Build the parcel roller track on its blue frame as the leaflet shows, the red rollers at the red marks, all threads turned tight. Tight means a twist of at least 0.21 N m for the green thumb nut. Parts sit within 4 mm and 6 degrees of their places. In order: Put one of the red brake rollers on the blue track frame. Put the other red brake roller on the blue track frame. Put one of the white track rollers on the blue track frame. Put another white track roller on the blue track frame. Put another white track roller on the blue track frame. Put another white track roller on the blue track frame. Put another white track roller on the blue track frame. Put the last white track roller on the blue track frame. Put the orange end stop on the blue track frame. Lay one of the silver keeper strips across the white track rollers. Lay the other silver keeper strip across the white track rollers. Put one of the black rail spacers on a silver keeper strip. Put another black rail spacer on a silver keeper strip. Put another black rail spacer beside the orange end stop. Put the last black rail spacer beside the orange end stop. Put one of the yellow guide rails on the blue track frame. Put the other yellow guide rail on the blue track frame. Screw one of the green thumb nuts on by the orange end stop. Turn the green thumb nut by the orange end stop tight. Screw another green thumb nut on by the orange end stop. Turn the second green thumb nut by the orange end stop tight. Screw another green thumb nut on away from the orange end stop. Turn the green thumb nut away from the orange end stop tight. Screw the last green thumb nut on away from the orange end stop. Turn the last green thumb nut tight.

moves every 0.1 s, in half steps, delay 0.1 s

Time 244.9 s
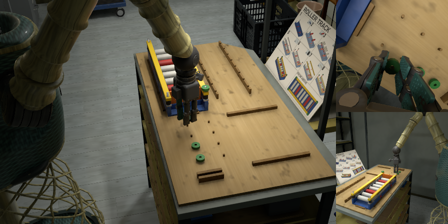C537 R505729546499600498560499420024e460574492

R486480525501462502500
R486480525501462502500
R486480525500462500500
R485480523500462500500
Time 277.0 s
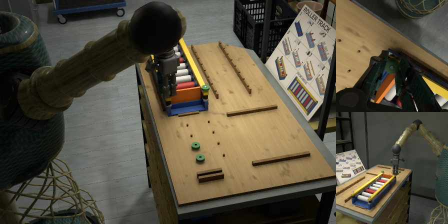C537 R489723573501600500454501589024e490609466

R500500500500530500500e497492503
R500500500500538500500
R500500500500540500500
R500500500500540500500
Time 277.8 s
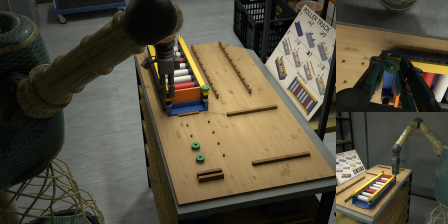C537 R489723573501600500501500600024e487603469

R500500500500542500500
R500500500500542500500
R500500500500542500500e489484511
R500500500500542500500
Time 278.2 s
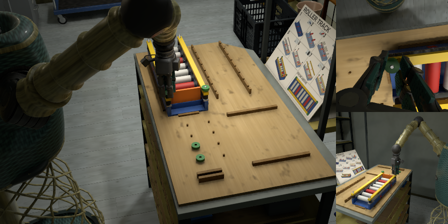C537 R489723573501600500528500596025e484600472

R500500500500544500500
R500500500500544500500
R500500500500542500500
R500500500500544500500e487480516
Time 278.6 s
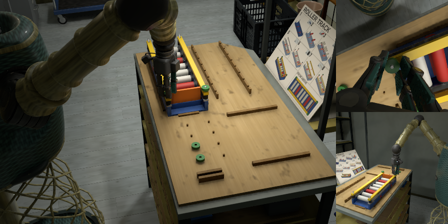C537 R489723573501600500553500585025e482596474

R500500500500544500500
R500500500500544500500
R500500500500544500500
R500500500500532500500
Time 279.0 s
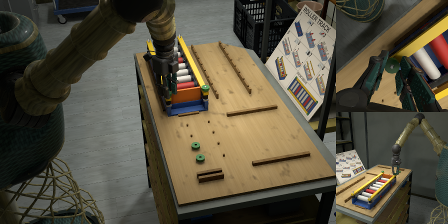C537 R489723573501600500573500568026e479592477

hold
hold
R500500500500542500500e485482517
R498500501500576500500
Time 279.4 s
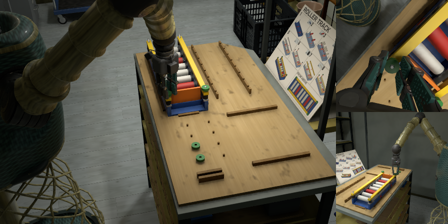C537 R489723573501600500579500561026e478590479

R498500501500594500500
R498500501500598500500e454452552
R500500500500474500500
hold
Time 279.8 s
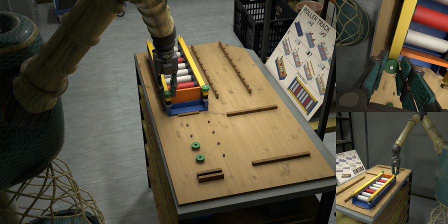C537 R489723573500600499600500509026e471583486

hold
hold
hold
R499500503500494500510
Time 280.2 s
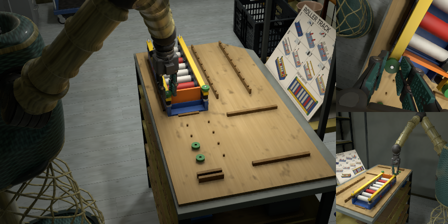C537 R489723573500600500593500537027e475588481

R498500501500494500509
hold
hold
R500496500
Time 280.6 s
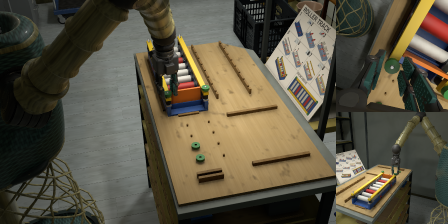C537 R489723573500600500592500539036e475588481

R501488502
R500478500
R502472495500498500500
R507474484500496500504
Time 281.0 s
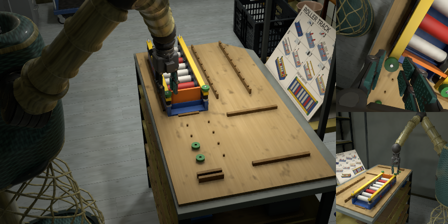C537 R489719573500600500592500540036e474587478

R517488466500494500500
R525502448497490499500
R532516432497488499500
R536526422498486501500e506536422
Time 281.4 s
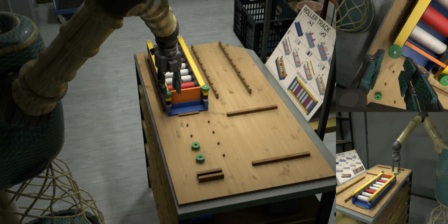C537 R493718564501600499589500545040e473590467

R538534417500484500500e509544417
R540538416499484498500e505544423
R539540418497484499500e502544428
R538542421497486499500e500544434
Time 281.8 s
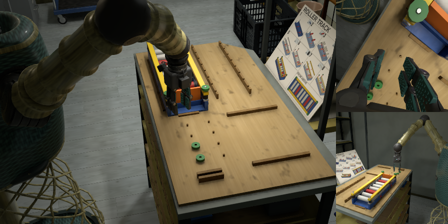C537 R501725546500600500583500555040e474600449

R538544421497486499500e497544437
R536542426497486499500e497542443
R530536439497488499500
R521528453497492499500
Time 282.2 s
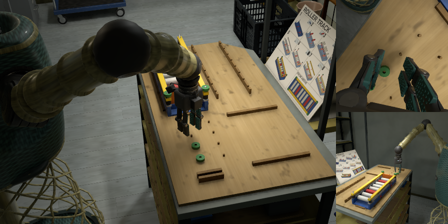C537 R508733531500600499578500563040e474608438

R513520472499494498500
R507510484
R502504495
hold
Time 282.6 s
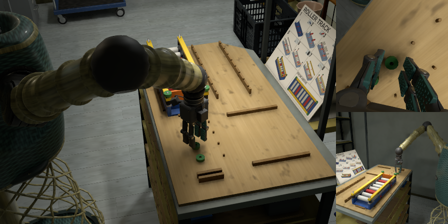C537 R511738524501600499575500566040e473612433

R501500502498500501500
hold
hold
R500510500500498500500
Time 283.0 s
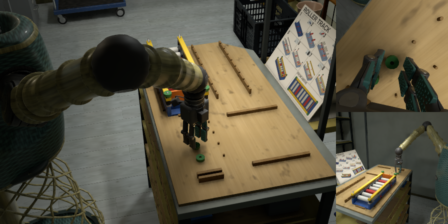C537 R512738524500600498575501566040e473612434

R500522500500494500500
R500528500e515514505
R500524500e513512506
R500514500e508506503
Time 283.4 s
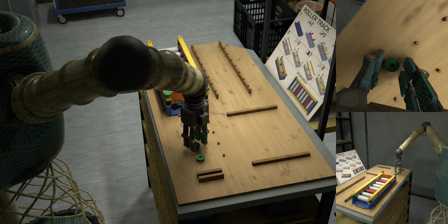C537 R512742524500600498573501568040e475613435

Re503502501
hold
R498498501500500500460
hold
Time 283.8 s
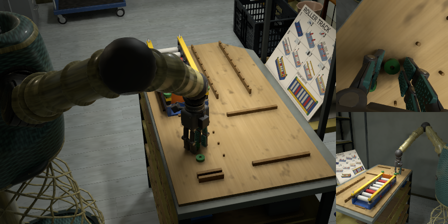C537 R512744524500600498573501568040e476614435

hold
hold
hold
hold
R501490502
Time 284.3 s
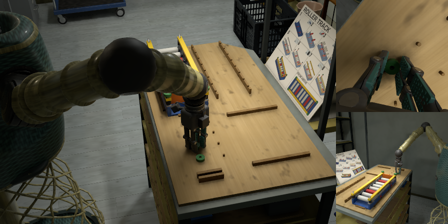C537 R512744524500600498573501568025e476614435

R499476503
R499456509
R497442520e483480500
R496436546500498500500e493472522
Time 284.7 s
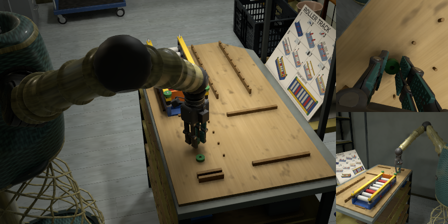C537 R512736526500600499573501568025e473611434

R493440571498496501500e508464548
R492448591498494501500e518462570
R491456600500494500500
R492464602502494499500
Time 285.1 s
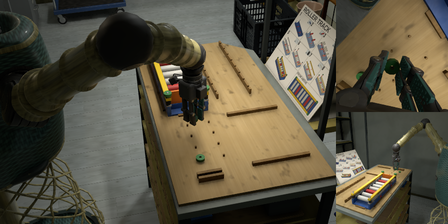C537 R511724544501600497570502571025e476603449

R493468604503494501500
R492474606503494501500e525482587
R492476608502494499500e525486587
R492480608502494499500
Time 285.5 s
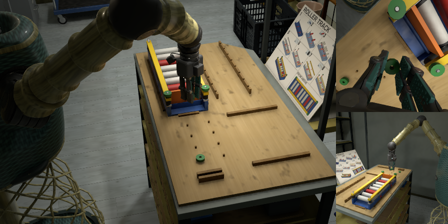C537 R509718566501600497567501574025e481597469

R492480608502494499500
R492484608500494500500
R492484608501494502500e516500590
R492486608503494501500e516506586
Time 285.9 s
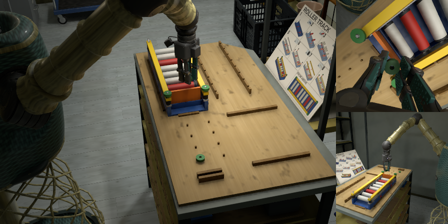C537 R508715587501600497564502577025e483595485

R494488607502494499500e512506587
R492490608502494499500
R491490609502492499500
R492492608502492499500
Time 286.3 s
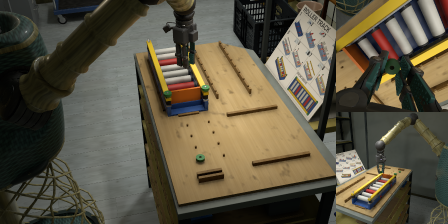C537 R506712610500600497560502580025e486596505

R494492607502494499500e505518590
R493494610502494499500e503524591
R493496610500494500500e499526592
R492498608500494500500
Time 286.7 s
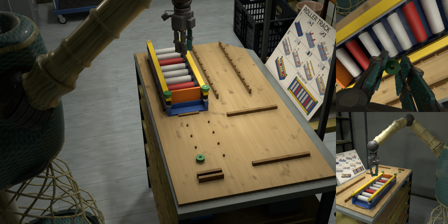C537 R505711637500600497556502583025e486601531

R492498608502494499500
R492500608502494499500
R493502610502494499500
R492506608502494499500e488544590
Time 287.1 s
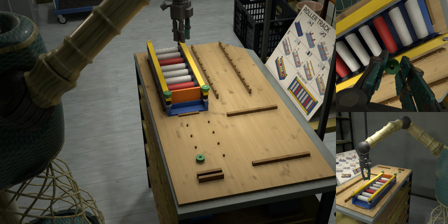C537 R503710661500600497552502585025e484608552

R492508606502494499500e487548589
R494510601501494497500e482550586
R495514592501494497500
R495520571
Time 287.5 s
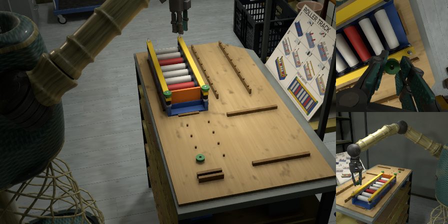C537 R501712680500600497548502588025e481616566

R498522546502498499500
R502522521
R502520506
R500512500
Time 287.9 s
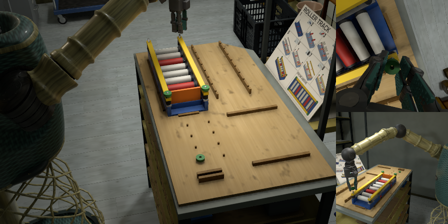C537 R501717689500600498547502588025e479624577

hold
hold
hold
hold
R498500501502500499500
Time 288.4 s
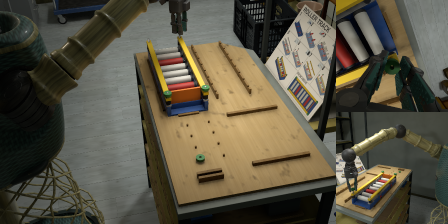C537 R501718689501600498547501588025e479624577

R497502499
R497502499
R500504500
R500506500
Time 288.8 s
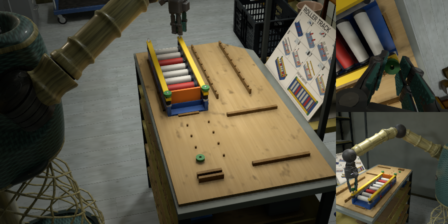C537 R501719689501600499547500588025e479624577

R500510500
R500510500
R500510500
R500510500
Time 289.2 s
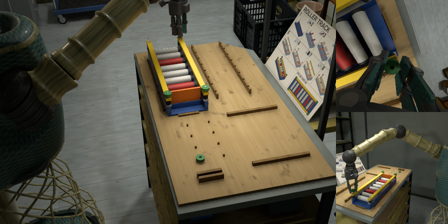C537 R501721689501600499547501588025e479625577

R500510500
R500506500
R498504501
R498504501
